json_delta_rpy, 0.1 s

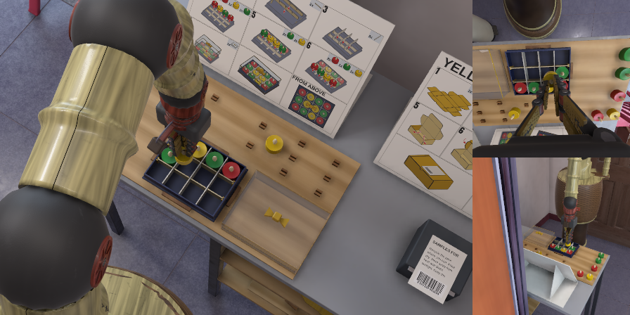R 498 -28 95, 1 1 -100, 35 94 1, 9. Camera 2 -177 1347, 37 3 -93, 20 -98 5

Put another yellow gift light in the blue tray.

{"arm": {"position": {"x": -0.9, "y": -1.2, "z": -6.1}, "grip": 0.04}}
